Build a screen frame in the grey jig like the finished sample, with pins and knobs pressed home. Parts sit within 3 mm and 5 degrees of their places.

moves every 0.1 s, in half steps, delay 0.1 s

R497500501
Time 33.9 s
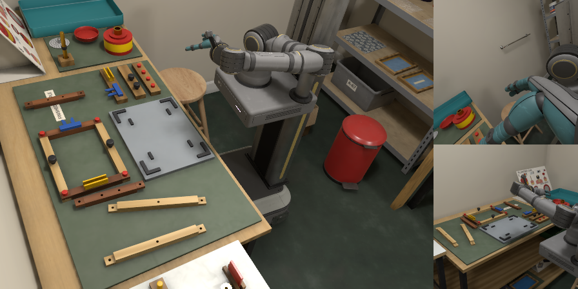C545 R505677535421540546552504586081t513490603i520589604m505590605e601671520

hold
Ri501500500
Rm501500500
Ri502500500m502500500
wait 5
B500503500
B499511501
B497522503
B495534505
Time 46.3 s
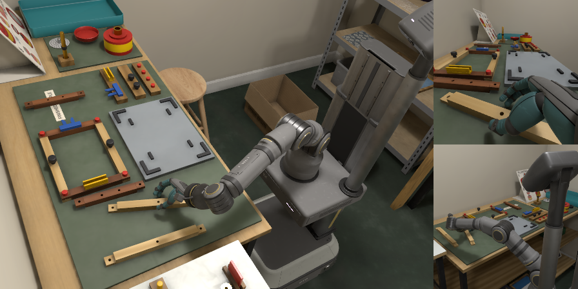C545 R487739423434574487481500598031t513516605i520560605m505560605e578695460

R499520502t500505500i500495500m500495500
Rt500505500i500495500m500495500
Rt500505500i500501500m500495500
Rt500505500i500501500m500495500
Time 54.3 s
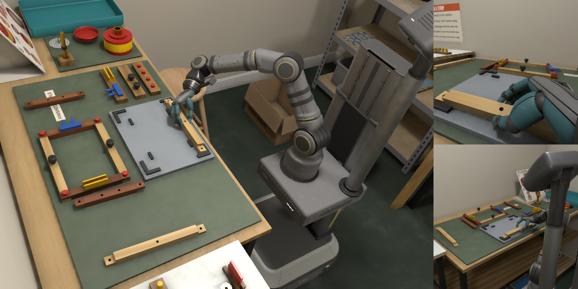C545 R500737505524570433412487455019t512522604i521554606m505554605e581684526

R493510497514500475500
R493506497512500481500
hold
hold
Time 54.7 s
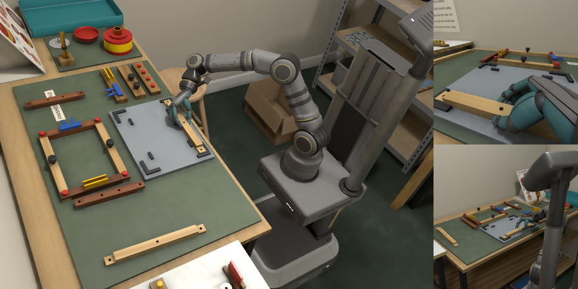C545 R500738505532571438411500454019t512522604i521554606m505554605e578685525

hold
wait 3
Rt502511497i499495499m500494498
R501498498t501504499i500498499m500498499
Rt500499500i500501500m500501500
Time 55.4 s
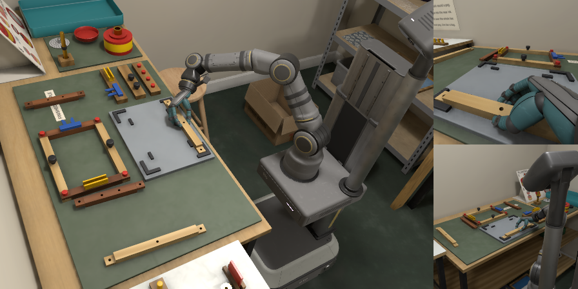C545 R500738505533571438411501454019t512522604i521554606m505554605e578685524

Ri500502500
Rt500499500i500502500m500502500
Rt500498500i500503500m500503500
Rt500494500i500507500m500506500
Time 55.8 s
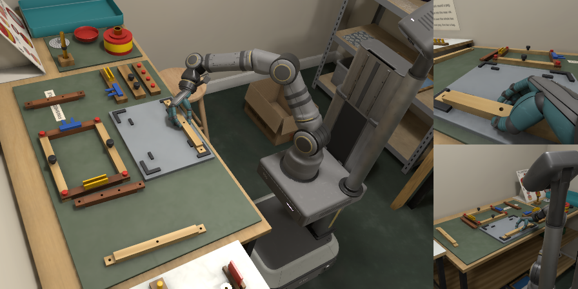C545 R500738505533571438411501454023t512520604i521556606m505556605e578685524

Rt500489500i500512500m500511500
Rt500492500
Ri499506500
Rt501499500
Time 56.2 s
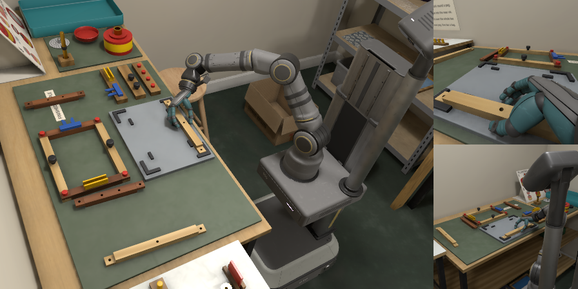C545 R500738505533571438411501454043t512511604i521567606m505566605e578685524

R500498500
R500484500
R500468500
R498454499
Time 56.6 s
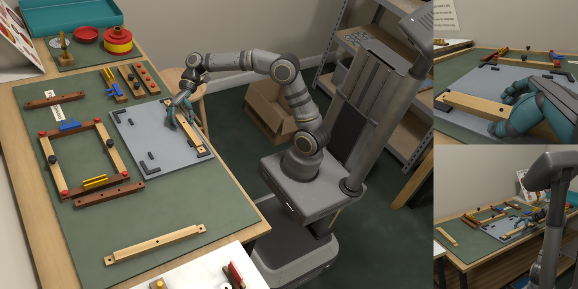C545 R500736505533571438411501454044t513511604i520568606m505568605e578685524

R498448499
R498458499
R500474500
hold
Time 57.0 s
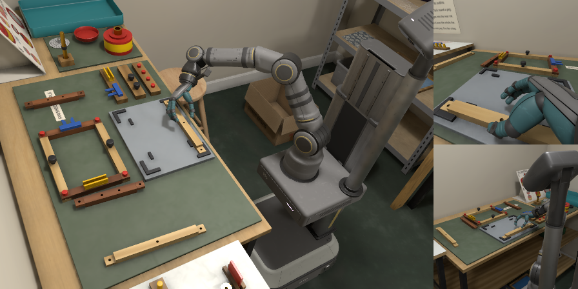C545 R500730505533572438411501454044t513511604i520568606m505568605e579684523

hold
hold
hold
B499504500
B497515500
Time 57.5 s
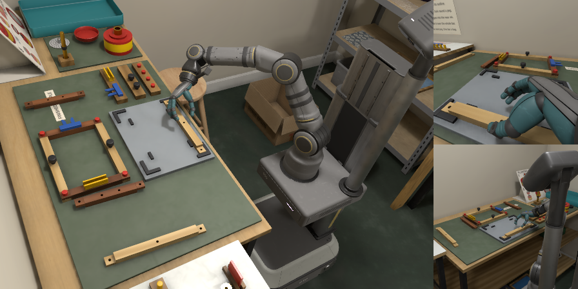C545 R500729505533571438411501454044t513511604i520568606m505568605e580684523

B494531500
B491546501
B489555501
B489557501
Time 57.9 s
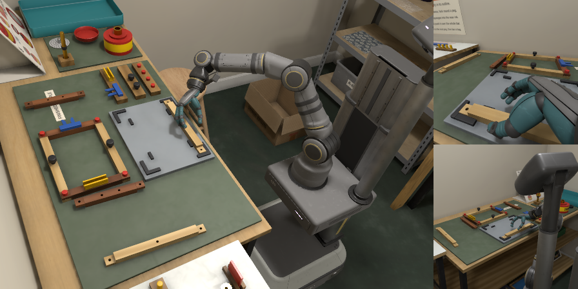C545 R511729492533571438411501454044t513511604i520568606m505568605e590684510

B490554500
B492545500
B494531500
hold
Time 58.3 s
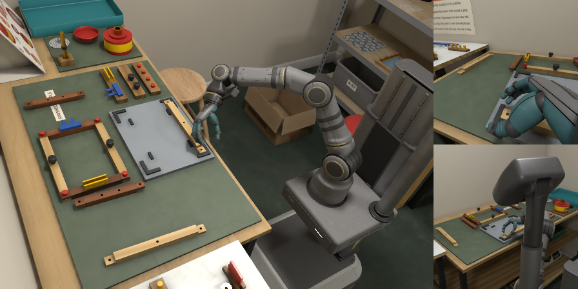C545 R523729477533572438411501454044t513511604i520568606m505568605e603684496

hold
hold
hold
hold
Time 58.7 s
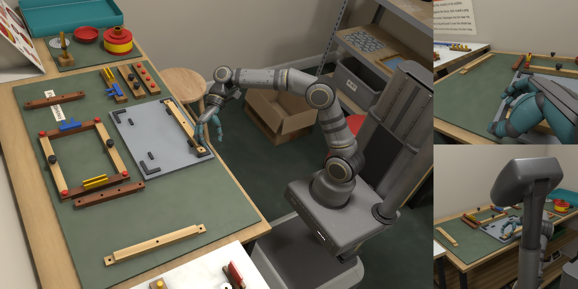C545 R523729477533571438411501454044t513511604i520568606m505568605e603684495

hold
hold
R492498477500508500500
R481494454500516500500
R463486423500528500500
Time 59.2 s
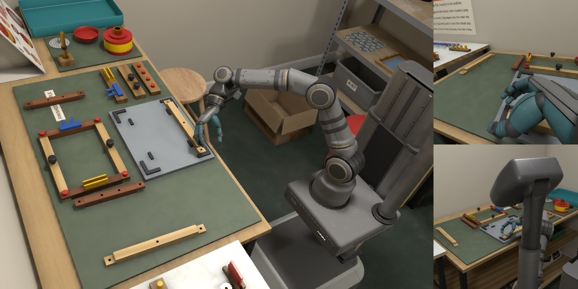C545 R522729475531571437410501456044t513511604i520568606m505568605e603683494

R448478402500536500500
R434468388500544500500
R426462386502548501500
R427458390502550501500
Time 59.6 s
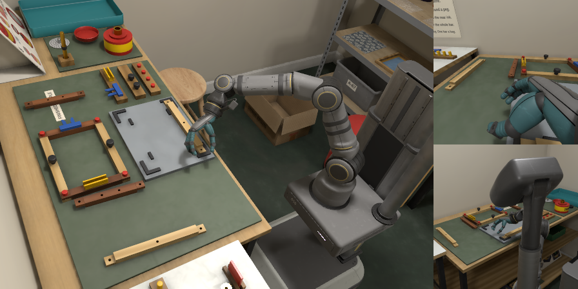C545 R513725460518571433403502475044t513511604i520568606m505568605e605679487

R429460395501552503500
R437464403499554502500
R444468407499554502500
R452474415499554502500
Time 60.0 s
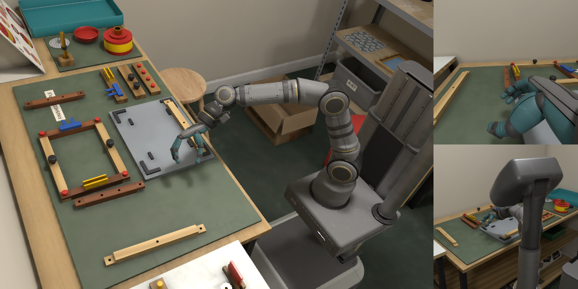C545 R503720444500572430400502502044t513511604i520568606m505568605e607677479

R458480419502554501500
R468488423502554501500
R476494424502552501500
R484500425501552503500
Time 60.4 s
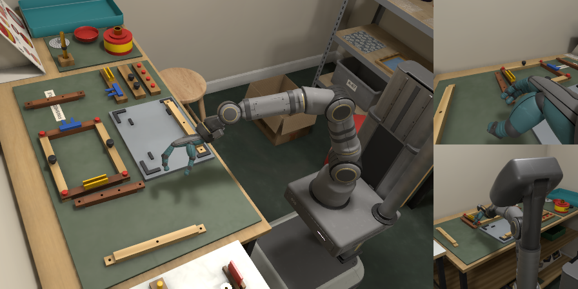C545 R497718433481573434404502530044t513511604i520568606m505568605e608676471

R492506428499552502500
R498512428499552502500
R504518429499552502500
R512524425501554503500
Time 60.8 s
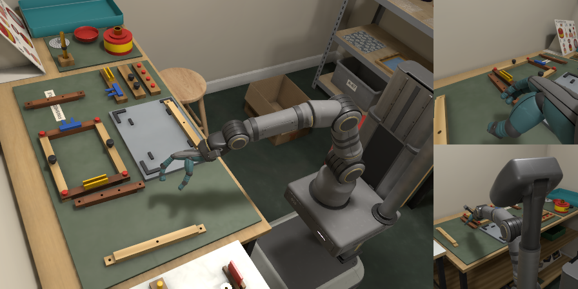C545 R495720422464573441416502554044t513511604i520568606m505568605e609676460

R515528422501554503500
R519534417501554503500
R520536411500554504500
R517540401501554503500
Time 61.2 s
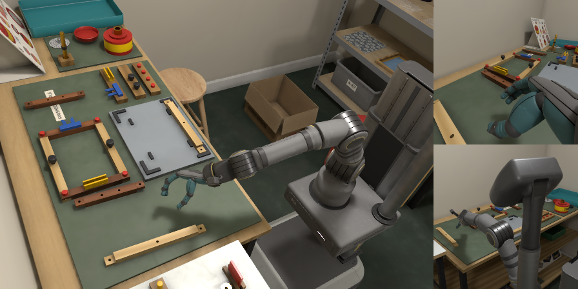C545 R497725411450573454433501575044t513511604i520568606m505568605e611680445

R512542397501552503500
R506548412501542503500
R502552434499530502500
R499540463499518502500
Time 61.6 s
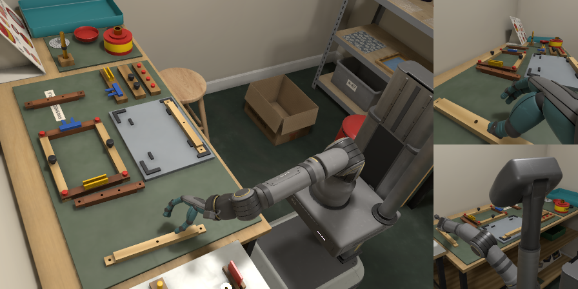C545 R498732397439573468453500588044t513511604i520568606m505568605e607692431

R498524482
hold
hold
R499500502
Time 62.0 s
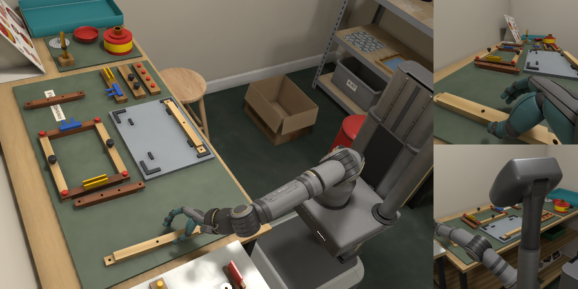C545 R498735395438572470457500590044t513511604i520568606m505568605e606695428

R499500502
R499502502t500503500i500497500m500497500
R499512502t500506500i500495500m500495500
R500524500501500498500i500495500m500495500
R500532500t500505500i500494500m500495500
R502532501t500504500i500494500m500495500
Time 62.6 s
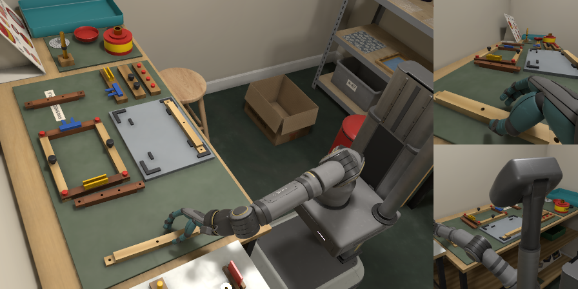C545 R498737395438573470457500590034t513516604i520563606m505562605e606696428

R502526501t500504500i500494500m500495500
R499518502t500504500i500493500m500495500
Rt500504500i500493500m500495500
Rt500504500i500499499m500495500
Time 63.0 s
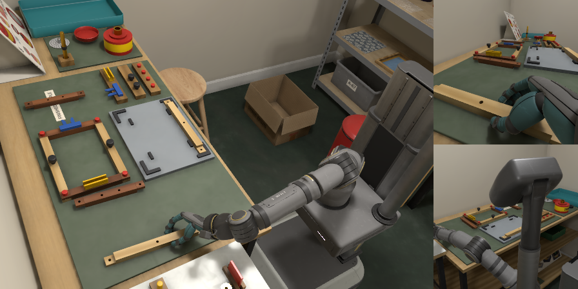C545 R498741395438573470457500590023t513520604i520555606m505556605e606696427

Rt500502500m500495500
Rt500501500i500497499m500499500
Rt500506498i500494499m500498498
R500500500t500511497i499491499m500495498
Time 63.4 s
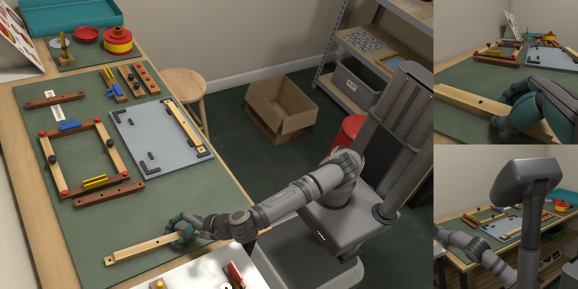C545 R498741395438573470457500590021t513521605i520554605m505555606e606696427

Rt501515496i499491498m500494497
hold
R499498502
R499486502
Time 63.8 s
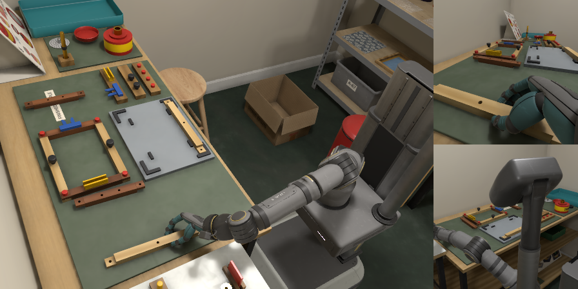C545 R498741395438573470457500590019t513522604i520553606m506554605e606697427

R499470502
R499446502
R500426500
R499406502
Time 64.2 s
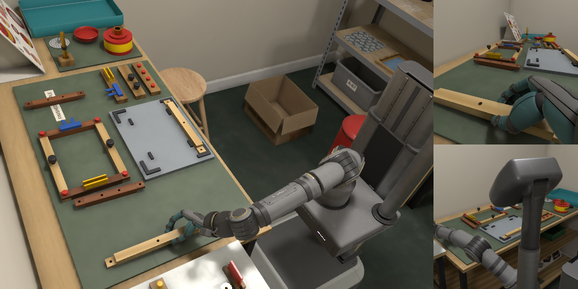C545 R498735395438573470457500590019t513522604i520553606m506554605e606695428

R499398502
R499406502
R500422500
R499450502
